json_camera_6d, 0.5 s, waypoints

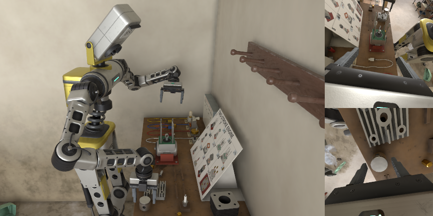R -74 382 1136, -1 92 38, 100 4 -9, 69. L 52 -43 1617, -12 88 -45, -99 -6 14, 110. Base. Camera 830, 1 -92 -38
{"right": {"position": [-0.074, 0.382, 1.136], "rotation": [0.097, -0.380, 0.920, 0.995, 0.045, -0.087], "gripper": 0.069}, "left": {"position": [0.052, -0.043, 1.617], "rotation": [-0.097, -0.464, -0.881, -0.988, -0.064, 0.143], "gripper": 0.110}, "base": [0.000, 0.000, 0.000]}

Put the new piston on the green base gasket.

{"right": {"position": [-0.074, 0.382, 1.136], "rotation": [0.097, -0.381, 0.920, 0.995, 0.044, -0.087], "gripper": 0.036}, "left": {"position": [0.052, -0.043, 1.617], "rotation": [-0.097, -0.464, -0.880, -0.988, -0.064, 0.143], "gripper": 0.110}, "base": [0.000, 0.000, 0.000]}
